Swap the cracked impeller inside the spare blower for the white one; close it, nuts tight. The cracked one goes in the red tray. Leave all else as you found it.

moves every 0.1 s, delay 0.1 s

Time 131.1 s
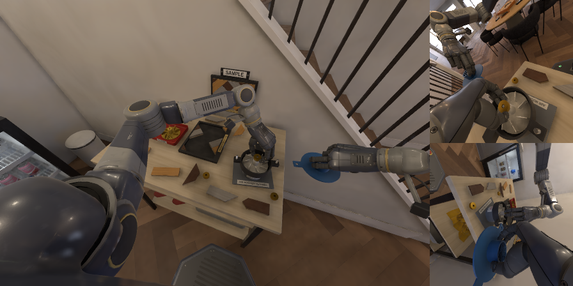C547 R592601318507582557401500512045t515515624i523575625m506575626r490543556l478542551e626580216 L541610333501600500437500578021t514471624i523434625m506436625r490458556l478458551e455565331 E520547

L498499497500547501500e552495495
L498499497500530501500
L497499497500512501500
hold
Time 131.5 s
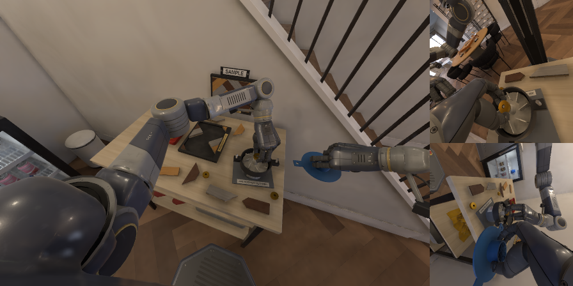C547 R592600318507582557401500512045t515515624i523575625m506575626r490543556l478542551e626579216 L541610333501600499478501598021t514472624i523435625m506437625r490458556l478458551e468563330 E520547

hold
L498499499500500500500
hold
hold
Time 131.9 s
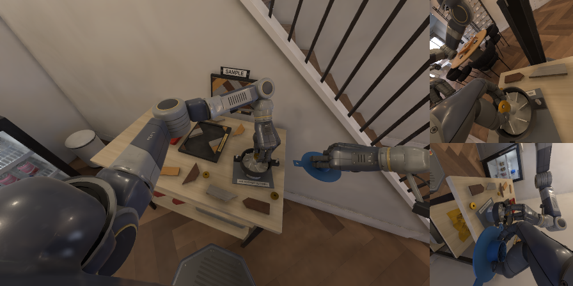C547 R592600318507582557401500512045t515515624i523575625m506575626r490543556l478542551e626579217 L541610333502600499478502598021t514472624i523435625m506437625r490458556l478458551e469563330 E520547

hold
L499499499500500500500
hold
hold
hold
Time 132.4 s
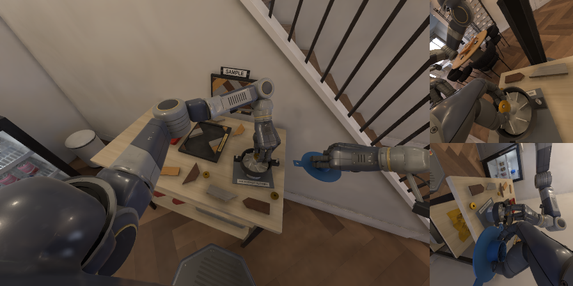C547 R592600318507582557401500512045t515515624i523575625m506575626r490543556l478542551e626579217 L541610333503600498478502598021t514472624i523435625m506437625r490458556l478458551e469563330 E520547

hold
L497499498501499502500t501491498i500503499m500502499
L496499498502495503500t500499500i500501500m500501500
L496499498502481502500t500501500i500499500m500499500
L497499499501465501500t501502500i500497500m500497500e461503504
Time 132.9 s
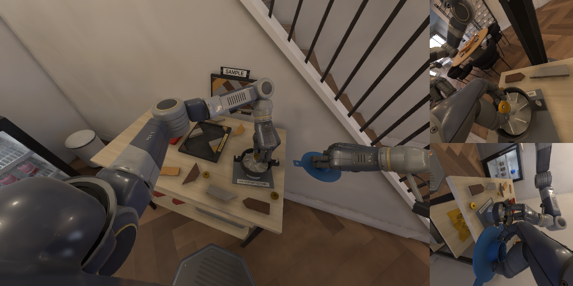C547 R592600318507582557401500512045t515515624i523575625m506575626r490543556l478542551e626579217 L541609333501600500466500594023t513474625i524434625m506436625r490458556l478458551e465564331 E520547

L496499499500453501500t502503500i500495500m500496500
L497500499500447501500i500498500e449497500
L498500500500447500500m500498500
L499499500500450500500e461475495
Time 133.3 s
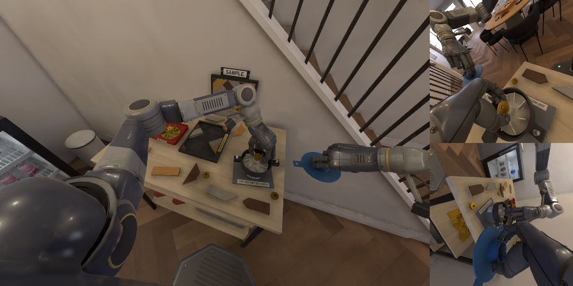C547 R592600318507582557401500512045t515515624i523575625m506575626r490543556l478542551e626579217 L541610333500600500417500556030t515476625i524431625m506432625r490458556l478458551e450564331 E520547

L499499499500455499500r500500501
L498500499501461499500i500499500m500499500r500502503l500501501e487463494
L499499499500464500500r500502506l501502505
L499499499500465500500m500499500r500500504l500501504
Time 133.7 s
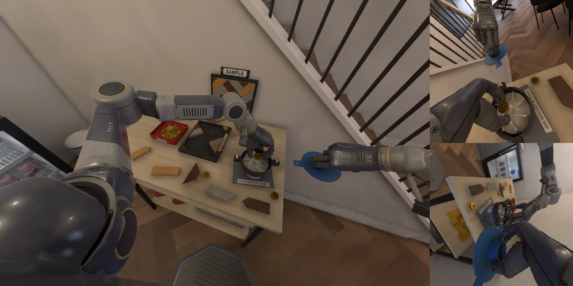C547 R592600318507582557401500512045t515515624i523575625m506575626r490543556l478542551e626579217 L541609333500600500400500494031t515477625i524431625m506431625r490459558l478459552e437551329 E520547

L499500499500466500500r500500504l500501503
L499500499500467500500r500500503l500500502e513487499
L499499499500465500500e517504504
L500499500500459499500r500500502l500500502
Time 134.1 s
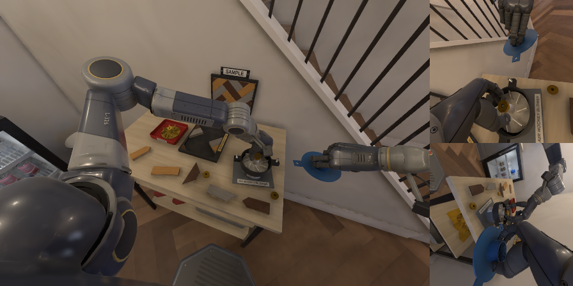C547 R592600318507582557401500512045t515515624i523575625m506575626r490543556l478542551e626579217 L540609333499600500415499447031t515477625i524430625m506430625r490459563l478460556e441538327 E520547

L500499500500454499500r500500502
L500499500500450499500l500500502e547495500
L499499499500447500500l501501502
L499499499500445500500e555502494
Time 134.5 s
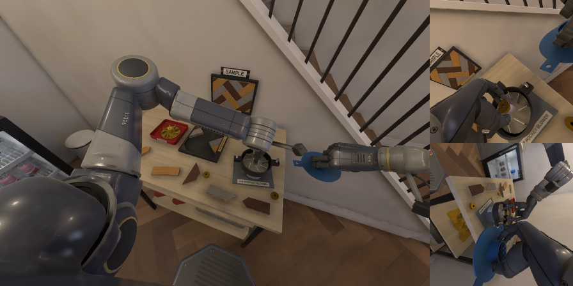C547 R592600318507582557401500512045t515515624i523575625m506575626r490543556l478542551e626579217 L541609333501600500479500402031t515477625i524430625m506430625r490459566l478461559e461538328 E520547

L499500499500444500500t500496499i500502500m500502500
L499500499500448501500t500494499i500504500m500504500e546511491
L498501498499455501500t500494500i500504500m500504500e537508490
L498500499499471500500t501501500i500504500m500504500e523500491
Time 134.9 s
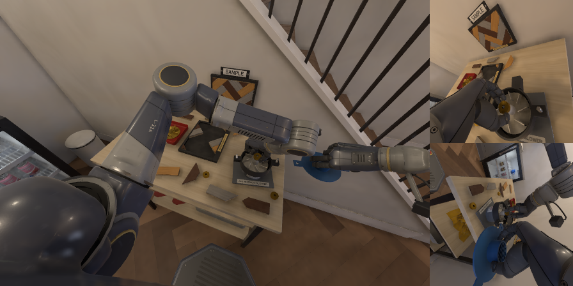C547 R592600318507582557401500512045t515515624i523575625m506575626r490543556l478542551e626579217 L541609333500600501546500411025t514474624i524433625m506433625r490459566l479461559e477540325 E520547

Li500499500m500505500
Lt501495499i500501500m500501500e502496498
L498500499500501500500t501489498i499504499m500503498r500500498l500499498
L499500498500514500500t501483496i499507498m500505497r500500497l501500497
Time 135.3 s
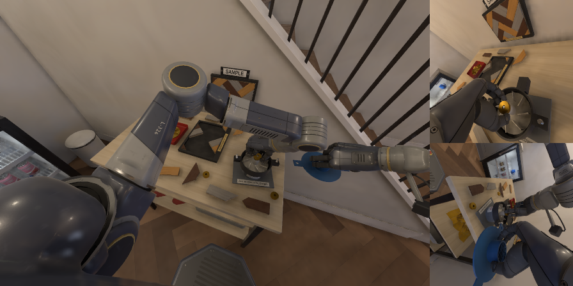C547 R592600318507582557401500512045t515515624i523575625m506575626r490543556l478542551e626579217 L541609333501600500560500420024t515474624i524434625m506435626r490459566l479461559e483539323 E520547

L499500499500532500500t501487497i499505499l501500497
L498499500500545500500t500491498m500504499r500500497l501500497
L498499500500552500500r500500497
L498500500500555500500t500490498l500500498e449495508
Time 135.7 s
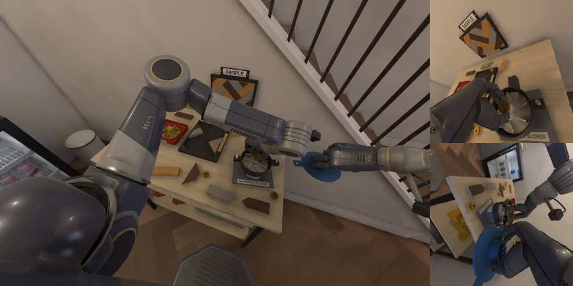C547 R592600318507582557401500512045t515515624i523575625m506575626r490543556l478542551e626579217 L541609333500600500503500400023t516472624i523434625m506435625r491460561l479461555e469536326 E520547

L499500499500555500500t499489497m500505498r499500497l500500498
L499500499500552500500t499487497i500506498m500506498l500500498e449503503
L499500499500548499500i499507498r500499497l500499498
L498500499500543499500m500507497r500499498
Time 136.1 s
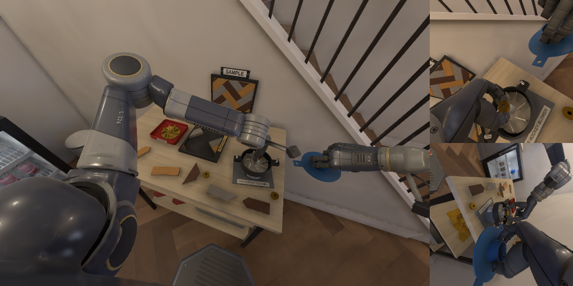C547 R592600318507582557401500512045t515515624i523575625m506575626r490543556l478542551e626579217 L541610333499600500432500427022t515472624i524434625m506435625r490460558l479460553e448537328 E520547

L498500499499539500500t500487496l500499499e472514500
L499500499499536500500r500499499l500499499
L499499499500535499500
L499500499499535499500e492528504
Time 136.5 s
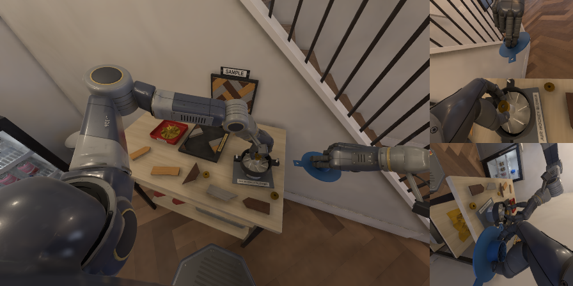C547 R592600318507582557401500512045t515515624i523575625m506575626r490543556l478542551e626579217 L541609333500600501403500474022t515471624i523434625m506434625r490458557l478459551e438545328 E520547

L499500499499535500500t500489497m500507498r499499499l500499500
L499499499500537500500t500492498i500505498m500505498
L499500499501542500500e517534506
L499500499501546500500i500505499
